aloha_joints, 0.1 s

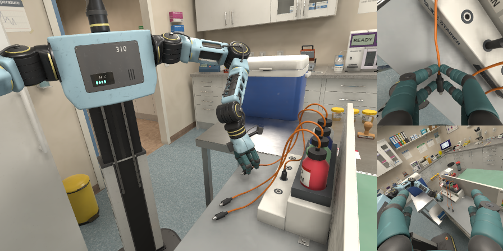R joints 72 48 -26 79 -52 91 -108, 507 -200 568, 7 96 -29, 89 -19 -41, 112, tips 19 -66 131, 19 66 131, -19 66 131, -19 -66 131. L joints 63 71 -101 117 43 -67 -135, 400 338 44, 23 23 -95, 94 -32 15, 0, tips 18 6 131, 19 -10 131, -19 -12 130, -19 12 130. Torso joints 875. Base. Camera 875 -164 491, -81 45 -37, 52 85 -10
[1.098, 1.237, -1.766, 2.041, 0.746, -1.164, -2.353, 0.00, 0.018, 0.006, 0.131, 0.019, -0.010, 0.131, -0.019, -0.012, 0.130, -0.019, 0.012, 0.130, 1.261, 0.836, -0.454, 1.371, -0.911, 1.587, -1.893, 1.00, 0.019, -0.066, 0.131, 0.019, 0.066, 0.131, -0.019, 0.066, 0.131, -0.019, -0.066, 0.131, 0.875, 0.000, 0.000, 0.000]

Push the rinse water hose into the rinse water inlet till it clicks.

[1.081, 1.215, -1.808, 2.127, 0.470, -1.267, -2.281, 0.00, 0.018, -0.035, 0.093, 0.019, 0.041, 0.069, -0.019, 0.038, 0.072, -0.019, -0.038, 0.073, 1.260, 0.836, -0.454, 1.372, -0.911, 1.586, -1.893, 1.00, 0.019, -0.066, 0.131, 0.019, 0.066, 0.131, -0.019, 0.066, 0.131, -0.019, -0.066, 0.131, 0.876, 0.000, 0.000, 0.000]
